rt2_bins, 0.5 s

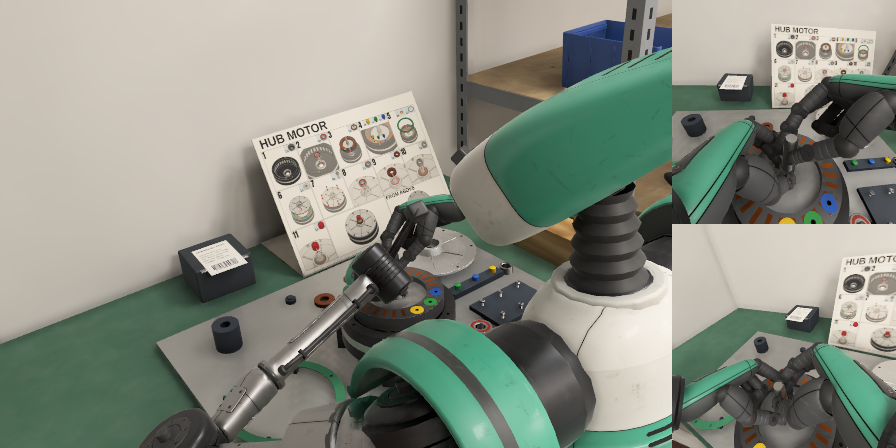R 473 -65 182, -12 70 -70, 98 19 2, 8, tips 14 34 123, 22 57 126, 7 58 125, -10 43 56, -22 41 51. L 470 -60 136, 14 -63 -76, -98 -18 -3, 13, tips 14 -33 124, 22 -62 125, 4 -61 125, -10 -43 56, -22 -42 51. Base. Camera -276 483 742, 76 -45 -46, -55 -83 -9

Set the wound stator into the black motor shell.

0 128 128 119 128 128 128 255 128 128 128 128 128 128 128 128 128 128 128 128 128 128 128 128 128 120 128 128 128 254 128 128 128 128 128 128 128 128 128 128 128 128 128 128 128 128 128 128
